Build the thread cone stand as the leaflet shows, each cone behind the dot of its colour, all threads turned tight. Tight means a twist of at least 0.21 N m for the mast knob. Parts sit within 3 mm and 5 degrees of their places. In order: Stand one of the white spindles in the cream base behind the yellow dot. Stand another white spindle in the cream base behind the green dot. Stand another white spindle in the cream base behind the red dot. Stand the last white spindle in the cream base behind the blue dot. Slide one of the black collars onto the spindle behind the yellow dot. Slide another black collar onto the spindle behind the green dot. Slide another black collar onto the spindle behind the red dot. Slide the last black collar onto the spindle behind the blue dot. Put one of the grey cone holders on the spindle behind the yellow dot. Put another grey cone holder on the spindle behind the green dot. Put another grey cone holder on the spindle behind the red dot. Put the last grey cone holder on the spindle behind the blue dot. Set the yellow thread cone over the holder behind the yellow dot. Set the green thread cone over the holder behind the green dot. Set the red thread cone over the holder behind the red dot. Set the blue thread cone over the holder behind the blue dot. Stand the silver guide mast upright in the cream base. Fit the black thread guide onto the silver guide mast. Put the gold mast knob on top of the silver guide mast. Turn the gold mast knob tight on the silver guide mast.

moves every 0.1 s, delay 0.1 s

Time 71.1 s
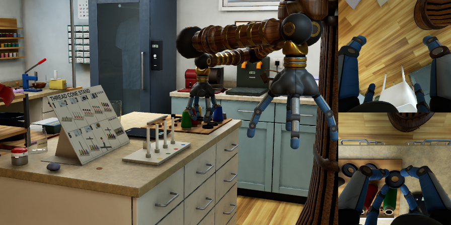C510 R537607841500600500408500462052t500466678i535500678m500537678r464500678e613532912 L582571569500600500518500598195t500610679i610500679m500390679r390500679e518511648

R476483448e441500476
R475486445e441501472
R475488445e442501467
R475488445e445499464
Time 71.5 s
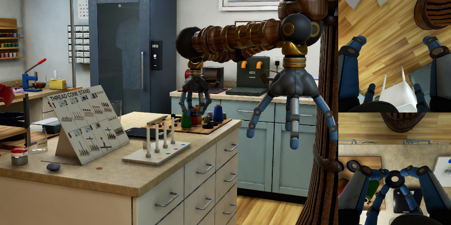C510 R527599819501600501408501462052t500466678i535500678m500537678r464500678e589531902 L582571568500600500518500598195t500610679i610500679m500390679r390500679e518511648

R475488445e448498461
R475488446e451496459
R476488446e455495457
R475487446e458495454
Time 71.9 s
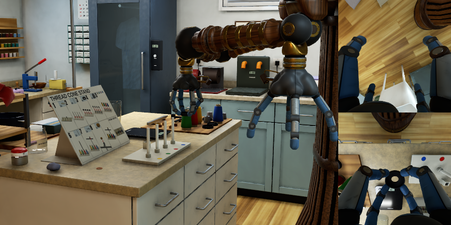C510 R516594794501600501408501462052t500466678i535500678m500537678r464500678e565529885 L582571568500600500518500598195t500610679i610500679m500390679r390500679e518511648

R475487446e461494452
R476488446e465492452
R475488446e468491449
R475488446e471490447
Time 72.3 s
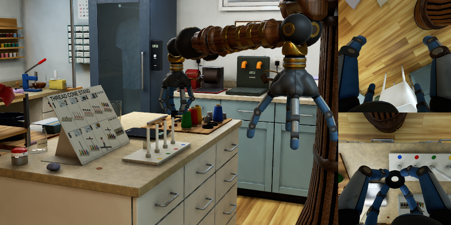C510 R504589769501600501408501462052t500466678i535500678m500537678r464500678e548526863 L582571568500600500518500598195t500610679i610500679m500390679r390500679e518511648

R475487447e474490445
R475487447e478489445
R475487447e481487443
R475488447e485487442
